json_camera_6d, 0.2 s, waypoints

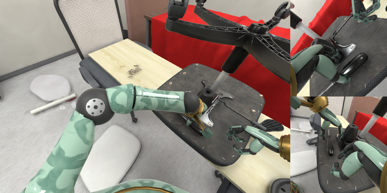R 277 154 391, -51 61 61, -14 -76 63, 5, tips 15 27 90, 15 52 92, 5 36 62. L 191 86 471, 1 63 78, -76 50 -40, 54, tips 13 -6 105, 20 -72 106, 5 -72 105. Camera 534, 0 -63 -77
{"right": {"position": [0.277, 0.154, 0.391], "rotation": [-0.851, -0.231, -0.472, -0.144, -0.762, 0.632], "gripper": 0.005, "thumb": [0.015, 0.027, 0.090], "index": [0.015, 0.052, 0.092], "middle": [0.005, 0.036, 0.062]}, "left": {"position": [0.191, 0.086, 0.471], "rotation": [0.645, 0.590, -0.486, -0.764, 0.503, -0.404], "gripper": 0.054, "thumb": [0.013, -0.006, 0.105], "index": [0.020, -0.072, 0.106], "middle": [0.005, -0.072, 0.105]}}

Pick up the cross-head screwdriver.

{"right": {"position": [0.277, 0.154, 0.391], "rotation": [-0.851, -0.231, -0.472, -0.144, -0.762, 0.632], "gripper": 0.005, "thumb": [0.015, 0.027, 0.090], "index": [0.015, 0.052, 0.091], "middle": [0.005, 0.036, 0.061]}, "left": {"position": [0.191, 0.092, 0.479], "rotation": [0.645, 0.590, -0.486, -0.764, 0.503, -0.404], "gripper": 0.054, "thumb": [0.013, -0.006, 0.105], "index": [0.020, -0.072, 0.106], "middle": [0.006, -0.072, 0.105]}}
